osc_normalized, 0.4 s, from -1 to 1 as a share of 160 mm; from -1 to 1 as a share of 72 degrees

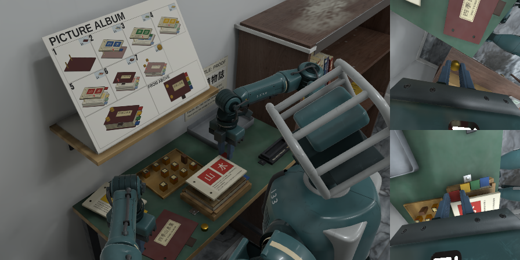R 394 -212 85, -1 -1 -100, -99 17 1, 24. L 398 252 106, -1 0 -100, -99 -14 1, 21. Base. Camera -75 708 970, 43 -67 -61, -84 -54 0

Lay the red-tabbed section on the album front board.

[0.015, 0.216, 0.057, 0.008, -0.017, 0.000, 1.00, 0.000, 0.000, 0.000, 0.000, 0.000, 0.000, 1.00, 0.000, 0.000, 0.000]
